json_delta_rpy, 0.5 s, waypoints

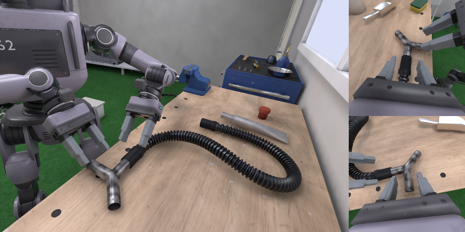R 481 132 69, 60 38 -71, 54 -84 0, 52. L 467 237 71, 51 -54 -66, -79 -60 -12, 56. Camera 872 119 389, -75 45 -49, 47 88 8

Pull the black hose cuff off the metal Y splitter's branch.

{"right": {"position": {"x": 13.8, "y": 8.2, "z": -43.4}, "rotation": {"roll": 0.2, "pitch": -0.1, "yaw": 0.5}, "grip": 0.13}, "left": {"position": {"x": 15.4, "y": -11.7, "z": -43.4}, "grip": 0.17}}
